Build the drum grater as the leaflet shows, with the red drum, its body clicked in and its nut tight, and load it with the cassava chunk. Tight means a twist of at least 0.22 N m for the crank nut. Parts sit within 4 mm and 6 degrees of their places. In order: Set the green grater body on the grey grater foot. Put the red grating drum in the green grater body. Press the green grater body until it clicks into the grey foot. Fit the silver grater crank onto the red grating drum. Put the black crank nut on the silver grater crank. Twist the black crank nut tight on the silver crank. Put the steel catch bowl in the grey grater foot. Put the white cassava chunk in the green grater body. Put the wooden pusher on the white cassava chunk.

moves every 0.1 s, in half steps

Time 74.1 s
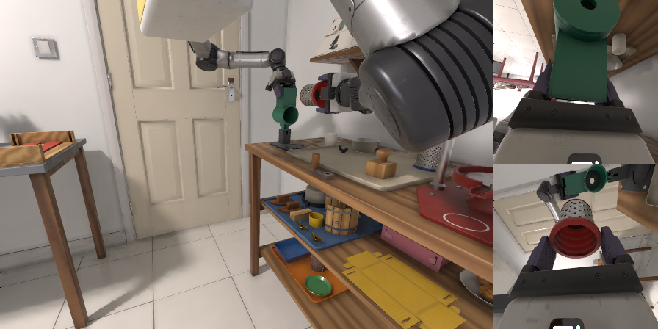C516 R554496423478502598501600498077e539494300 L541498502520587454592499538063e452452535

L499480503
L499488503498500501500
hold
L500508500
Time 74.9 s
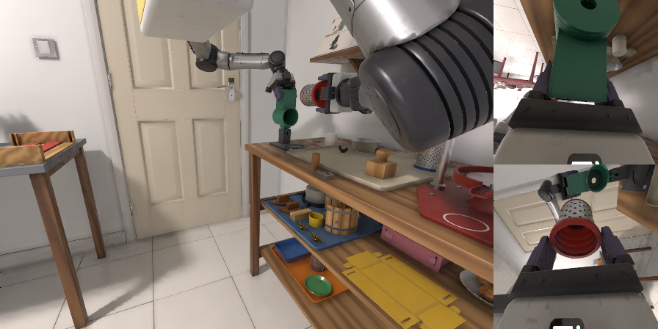C516 R554496423478502598501600498077e539494300 L541500502520586454592500538063e452453535

L500512500
L500510500
L500514500
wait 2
L497506499
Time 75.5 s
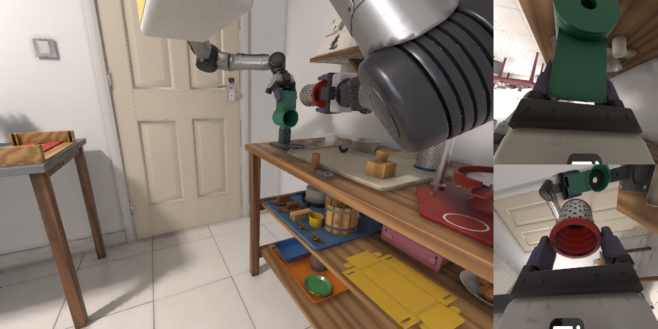C516 R554496423478502598501600499077e539494300 L542501502519587454592500538063e452454534

R500498500 L497500499
L497496499
L497492499
hold
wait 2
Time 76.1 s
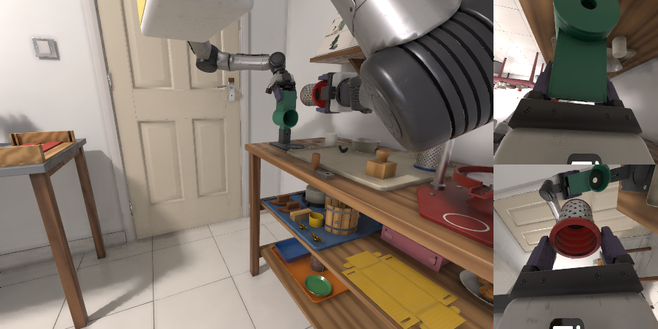C516 R554496423478502598501600498077e539494300 L542501502519587454592500538063e452454534

L499496498
L499502498500500500517
hold
hold
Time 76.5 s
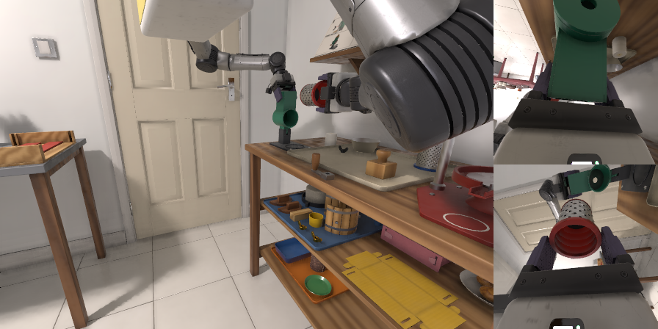C516 R554496423478502598501600499077e539494300 L541501502519587454592500538067e452454534

hold
hold
hold
R501498497 L499496503
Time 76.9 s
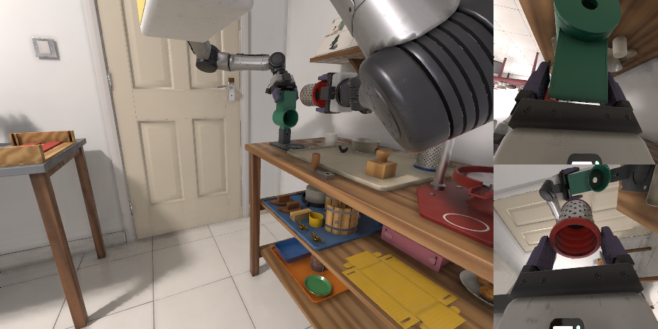C516 R554496423478502598501600498077e539494300 L541501502519587454592500538080e452454534

R507492483503500501500 L496480509
R518484464504502503500 L494458519
R537470439504504504500 L488440526504506498500e488464513
R554456417504502504500 L487430522506516495500
